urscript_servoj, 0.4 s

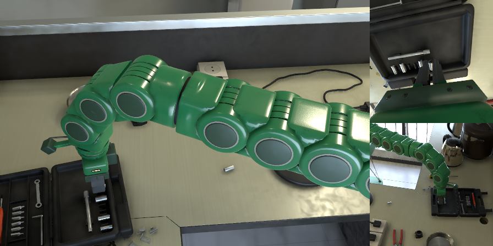R joints -53 30 -6 -2 0 31 145, 461 785 38, 4 6 -100, 98 18 5, 12. Camera -129 637 759, 73 -6 -68, -8 -100 0
servoj([-0.9288, 0.5235, -0.1098, -0.0263, -0.0069, 0.5340, 2.5318])
rq_move(222)

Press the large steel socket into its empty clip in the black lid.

servoj([-0.9291, 0.5240, -0.1094, -0.0274, -0.0071, 0.5351, 2.5314])
rq_move(235)
